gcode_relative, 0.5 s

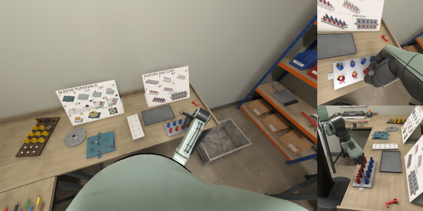R 461 -334 97, -6 34 -94, 72 -63 -27, 9, tips 19 36 149, 21 76 151, 8 52 90, -13 48 80. Base. Head -17 52. Camera 102 -22 884, 59 -18 -79, -29 -96 0

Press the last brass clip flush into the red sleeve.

G91 G1 X-0.9 Y0.0 Z-12.4 A0.0 B0.0 C0.5 S9.4
